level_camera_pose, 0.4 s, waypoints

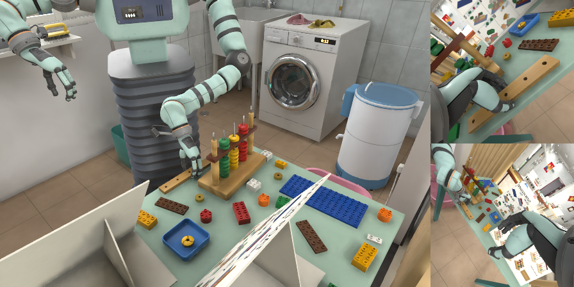R -386 282 663, 1 100 0, 88 -1 -47, 42, tips 12 12 105, 20 66 105, 5 67 105. L -97 588 723, -8 99 -9, -72 0 70, 28, tips 13 -18 105, 20 -58 106, 5 -59 105. Base. Camera 1320, -1 55 83, 100 3 0
R404571416501600500588499453042t500500500i500500500m500500500 L476647431492599491428500570028t500500500i500500500m500500500 B500500500

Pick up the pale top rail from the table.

R403571416500600500588499453043i500499500m500499500 L476646431492599491428501570023t500495499i500501499m500504500
